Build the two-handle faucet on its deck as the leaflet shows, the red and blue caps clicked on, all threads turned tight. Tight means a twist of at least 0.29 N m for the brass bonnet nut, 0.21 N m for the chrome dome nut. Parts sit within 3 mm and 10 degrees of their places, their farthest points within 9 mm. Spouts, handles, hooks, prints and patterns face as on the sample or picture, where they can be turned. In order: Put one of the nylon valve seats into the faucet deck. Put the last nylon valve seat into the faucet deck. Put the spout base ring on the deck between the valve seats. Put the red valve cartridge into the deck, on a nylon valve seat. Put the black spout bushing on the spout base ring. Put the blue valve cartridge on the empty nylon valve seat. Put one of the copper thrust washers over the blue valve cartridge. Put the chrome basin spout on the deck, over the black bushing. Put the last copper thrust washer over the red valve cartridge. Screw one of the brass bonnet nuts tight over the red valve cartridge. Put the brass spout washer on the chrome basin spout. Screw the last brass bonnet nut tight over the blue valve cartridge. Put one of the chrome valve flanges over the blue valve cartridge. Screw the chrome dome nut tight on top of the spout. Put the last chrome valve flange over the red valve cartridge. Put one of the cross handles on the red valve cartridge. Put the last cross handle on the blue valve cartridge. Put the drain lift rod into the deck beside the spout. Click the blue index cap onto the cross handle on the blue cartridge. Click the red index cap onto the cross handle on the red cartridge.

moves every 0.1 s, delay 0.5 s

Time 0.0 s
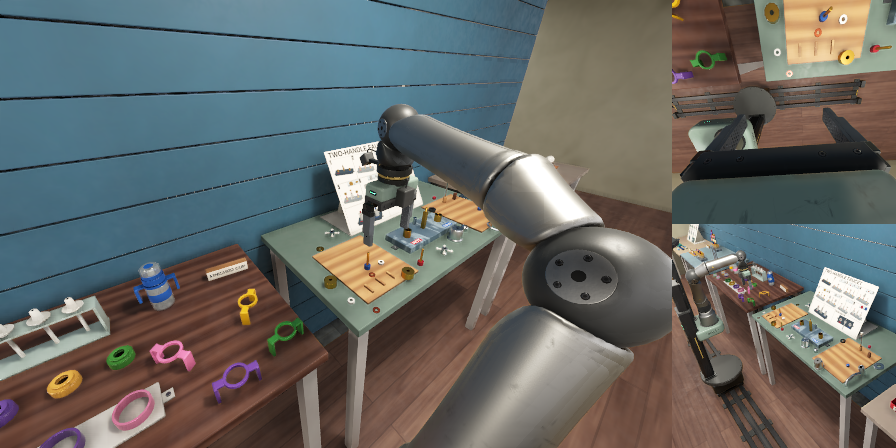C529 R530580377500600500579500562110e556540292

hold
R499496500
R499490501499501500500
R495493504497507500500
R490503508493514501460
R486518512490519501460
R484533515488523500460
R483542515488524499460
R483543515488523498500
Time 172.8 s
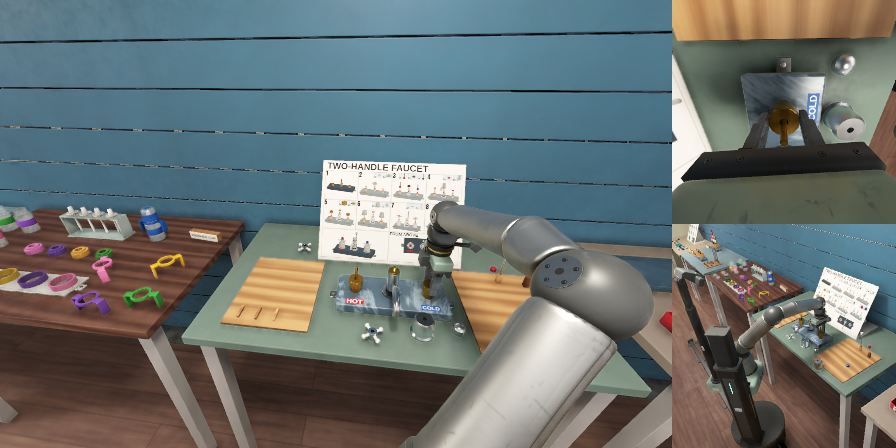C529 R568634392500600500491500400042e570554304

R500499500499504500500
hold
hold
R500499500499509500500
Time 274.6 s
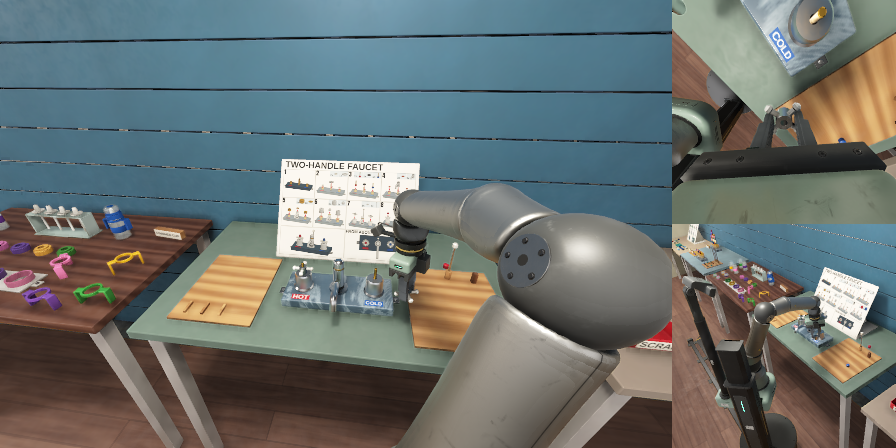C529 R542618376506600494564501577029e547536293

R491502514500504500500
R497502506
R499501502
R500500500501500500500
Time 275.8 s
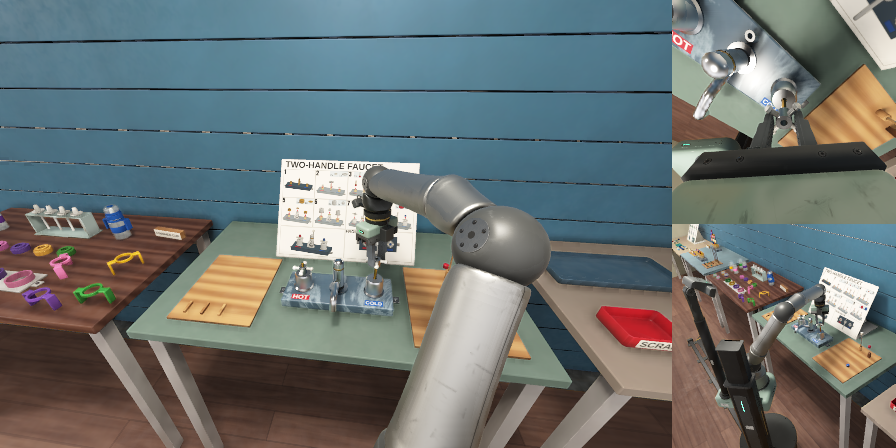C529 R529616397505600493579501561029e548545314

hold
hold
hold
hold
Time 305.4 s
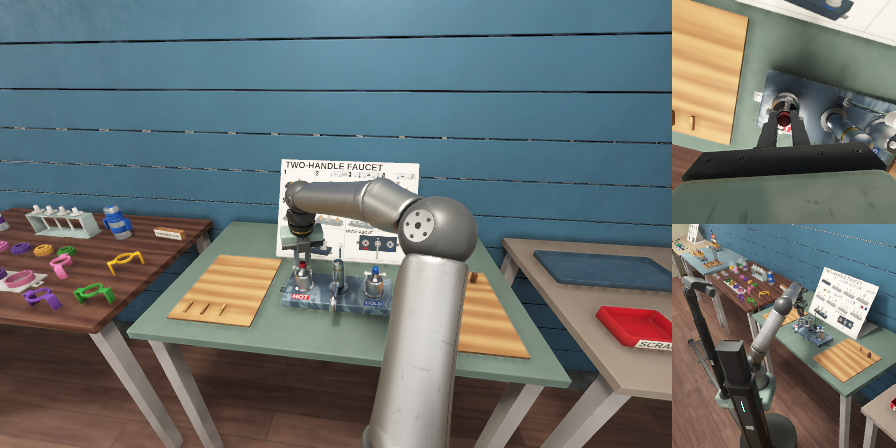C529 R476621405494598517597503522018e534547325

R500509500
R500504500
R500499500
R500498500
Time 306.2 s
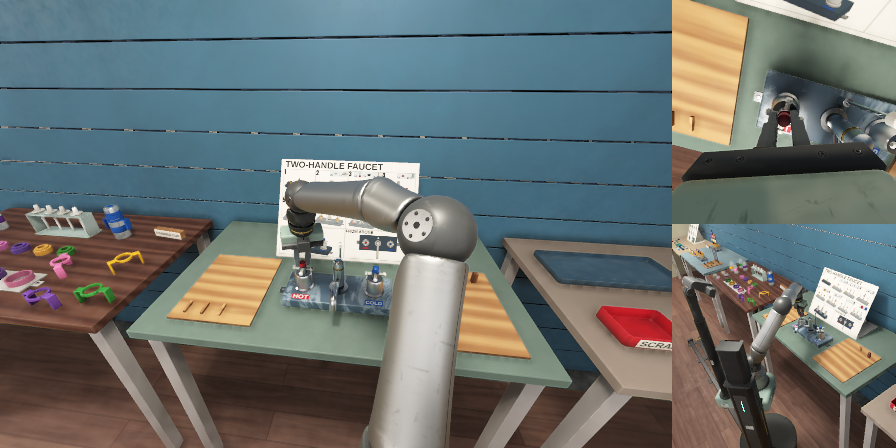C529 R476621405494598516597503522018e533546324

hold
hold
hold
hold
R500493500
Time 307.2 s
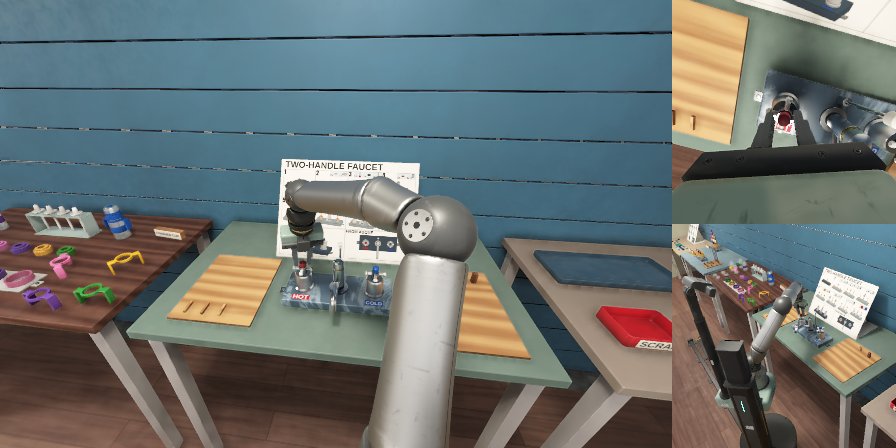C529 R476620405494599516597503522028e533546324

R523480473504503500500e493476449
R520489476504503500500e484479451
R518493478504503500500e479483453
R516494481503503500500
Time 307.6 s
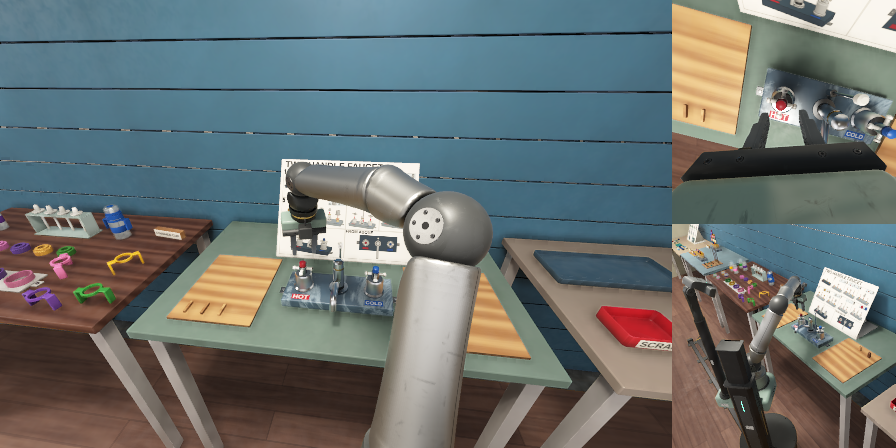C529 R480605399494598520598502520060e534539313

R513497486502502500500
R511498489501501500500e491496480
R510498489501501500500
R510497489502502500500
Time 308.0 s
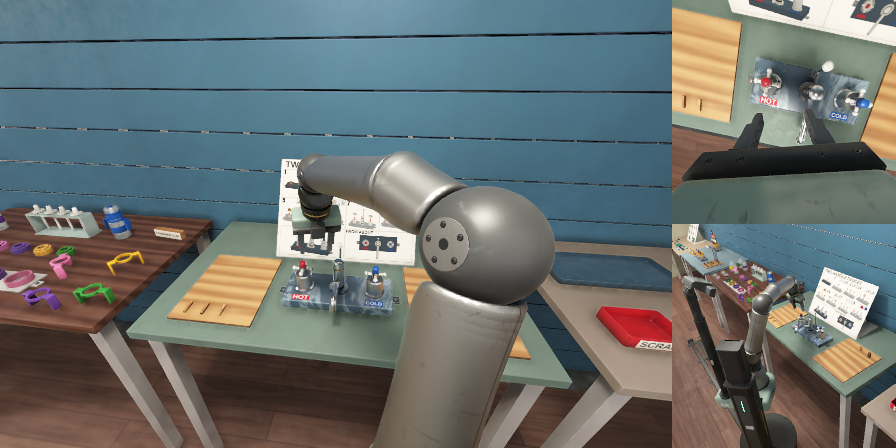C529 R489599389495596527599501516060e528530291

R510497489502502500500
R511496489502501500500e531505492
R515495483503502500500e538508486
R520494477504503500500e540510478
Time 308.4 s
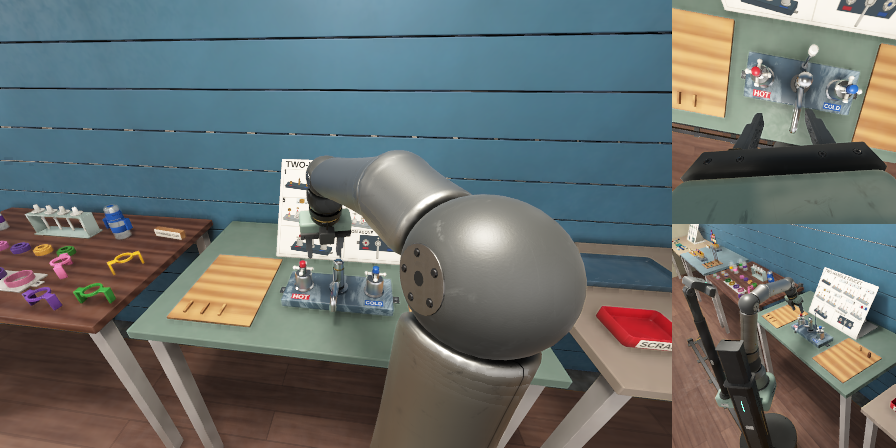C529 R494597383495595529599501513060e524528280

R517494480504503500500
R511496488
R505498495
R502500498500500500500
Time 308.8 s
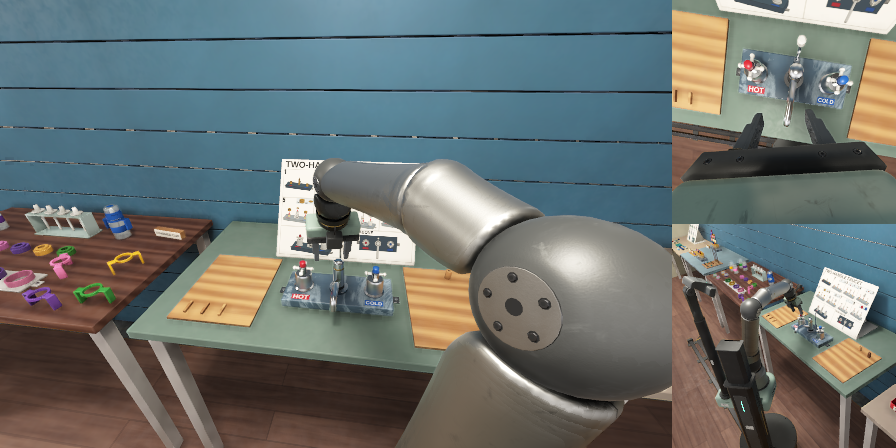C529 R499596377496594533599500511060e538530275

hold
hold
hold
hold
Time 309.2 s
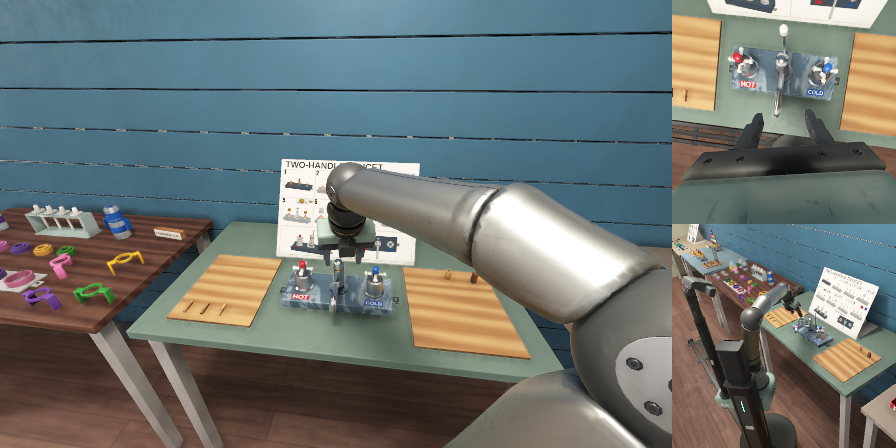C529 R505594371497593537600500508060e547533269

hold
hold
hold
hold
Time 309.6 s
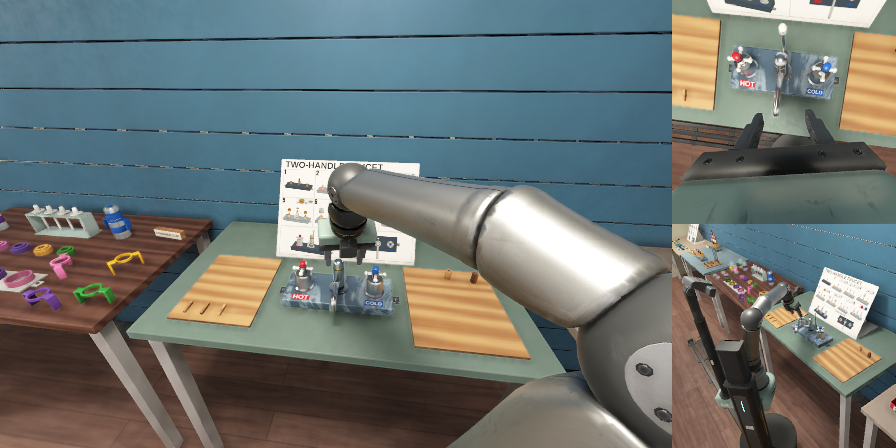C529 R505594371497593537600500508060e547533268

hold
hold
hold
hold
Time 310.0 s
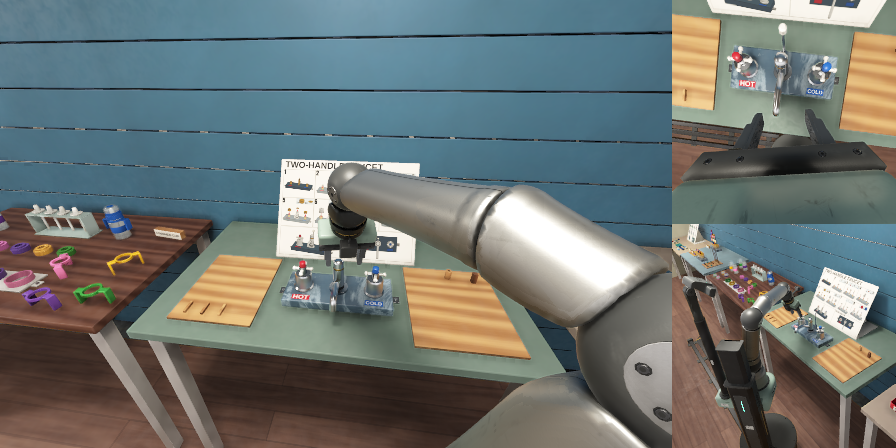C529 R505594371497593537600500508060e547533269

hold
hold
hold
hold
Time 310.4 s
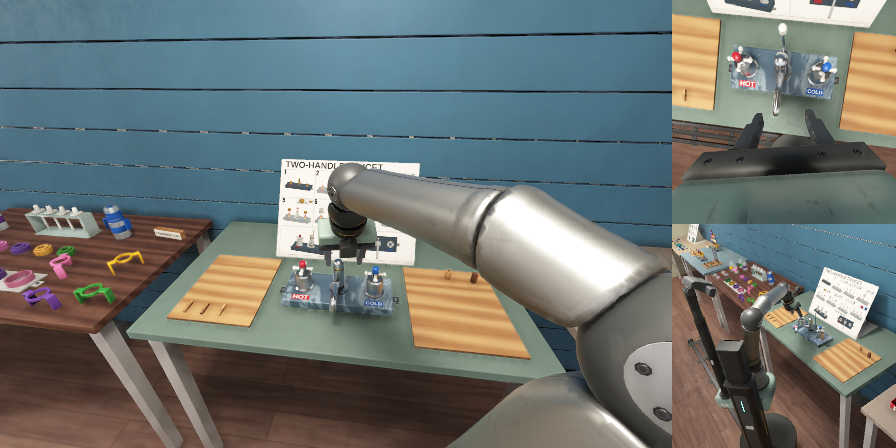C529 R505594371497593537600500508060e547533269

done
